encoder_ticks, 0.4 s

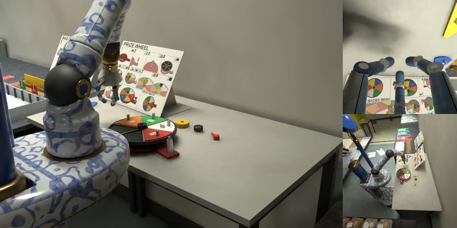R joints -12 43 36 103 -37 27 -10, 463 366 101, 15 29 -95, 19 93 31, 26, tips 0 -21 147, 18 11 147, -18 10 147. Torso joints 576. Base. Camera -428 -812 576, 68 64 -35, 68 -73 -2
1916,2538,2463,3218,1628,2353,1932,26,0,-21,147,18,11,147,-18,10,147,576,0,0,2048

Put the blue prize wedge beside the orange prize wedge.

1800,2592,2450,3117,1451,2389,1721,26,0,-21,147,19,10,147,-18,10,147,576,0,0,2048
